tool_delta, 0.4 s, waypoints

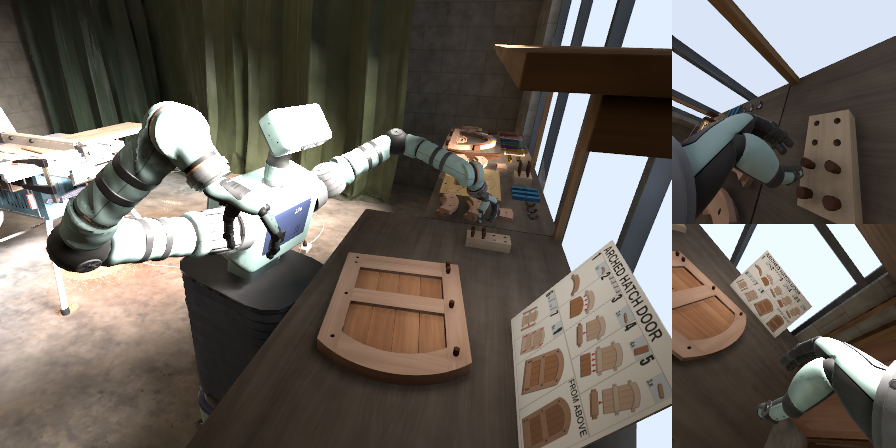R -129 295 536, 0 100 0, 96 0 -28, 59, tips 12 3 104, 18 75 105, 3 75 105. L 531 555 1220, 0 100 0, -90 0 -44, 26, tips 12 -20 104, 20 -58 105, 5 -58 105. Base. Camera 641, 1 43 90, 100 -1 0

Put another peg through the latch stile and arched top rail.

R500500500500500500499t500499500 L503504534500500500501t500499500i500501500m500501500 B500500500
